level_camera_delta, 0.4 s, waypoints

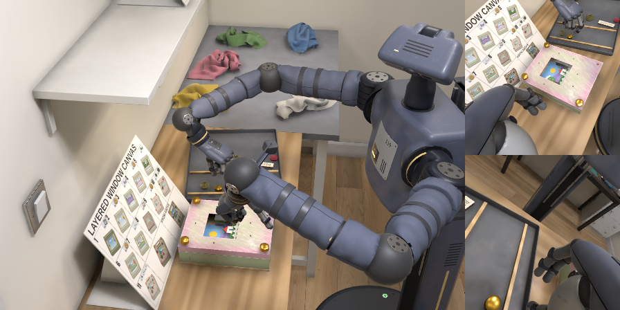R -52 1065 1378, 1 100 -1, 97 -1 -25, 33, tips 15 23 125, 24 71 125, 6 70 125, -10 40 66, -22 39 60. L 33 859 940, 44 90 5, 66 -29 -69, 77, tips 15 -1 124, 24 -92 126, 6 -93 125, -10 -40 66, -21 -39 60. Base. Camera 1165, -1 59 81, 100 2 0

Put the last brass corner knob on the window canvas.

R486527532501460502501t500500500m500500500l500500500 L500499500500500500501t500501500i500499500m500500500r500500500l501500499 B500500500
